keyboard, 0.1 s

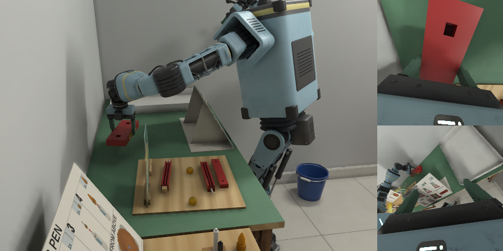R 187 186 1882, -68 68 -27, 7 43 90, 110. L -290 572 1334, 1 100 8, 99 0 -11, 80. Base. Camera 652, 0 38 93, 100 1 0

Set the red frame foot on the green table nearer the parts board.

L> d9 s11 e4 x10
